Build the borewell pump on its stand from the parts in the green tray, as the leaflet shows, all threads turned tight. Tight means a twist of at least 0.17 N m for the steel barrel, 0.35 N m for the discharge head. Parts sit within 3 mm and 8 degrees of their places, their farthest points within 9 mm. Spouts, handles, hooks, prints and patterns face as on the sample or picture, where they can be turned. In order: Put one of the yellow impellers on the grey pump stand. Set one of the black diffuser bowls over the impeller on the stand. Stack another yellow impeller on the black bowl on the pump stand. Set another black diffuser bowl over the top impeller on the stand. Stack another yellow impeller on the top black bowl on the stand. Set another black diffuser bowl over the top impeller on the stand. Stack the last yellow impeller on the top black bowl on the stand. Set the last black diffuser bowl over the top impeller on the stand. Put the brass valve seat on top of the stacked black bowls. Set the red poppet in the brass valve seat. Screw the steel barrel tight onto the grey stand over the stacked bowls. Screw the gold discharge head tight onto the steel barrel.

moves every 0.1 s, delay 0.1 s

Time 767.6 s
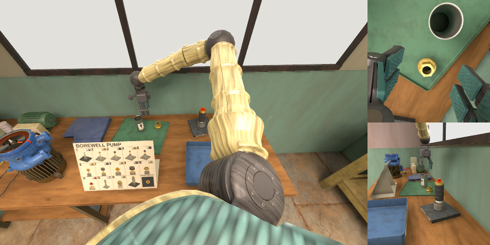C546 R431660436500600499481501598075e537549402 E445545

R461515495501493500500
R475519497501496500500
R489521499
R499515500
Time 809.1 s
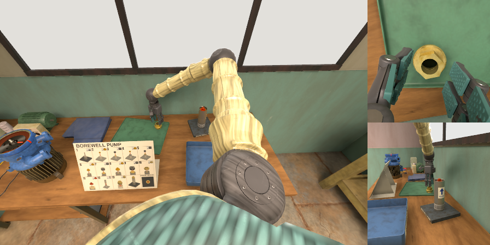C546 R449691443500600500411500545055e543566405 E445545

R499519499
R499513499
R500506499
hold
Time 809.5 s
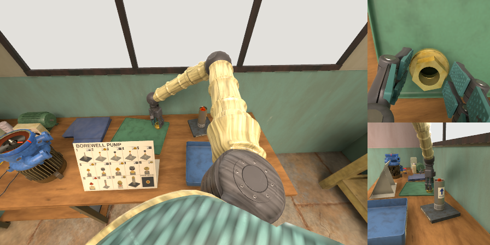C546 R449699442500600500411500545054e539569405 E445545

hold
R500499500500500500478
hold
hold
hold
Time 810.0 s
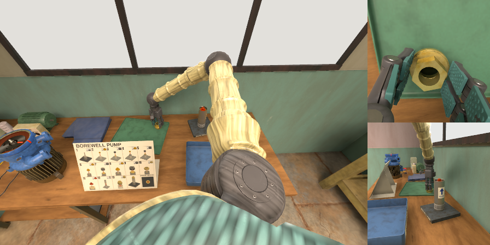C546 R449699443500600500411500545041e539569405 E445545

hold
hold
R499499499500500500492
hold
R499498498
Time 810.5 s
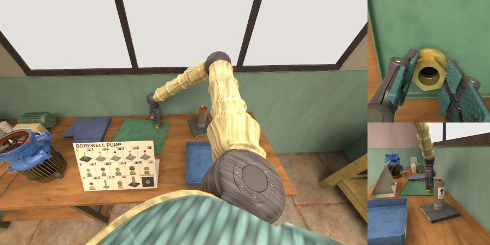C546 R449699443500600500411500545039e539569405 E445545

R498497497
hold
hold
R499496500
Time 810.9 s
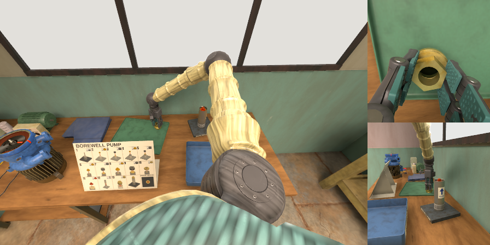C546 R449699442500600500411500545039e538569405 E445545

R500487500
R500475499
R500461498
R499452498
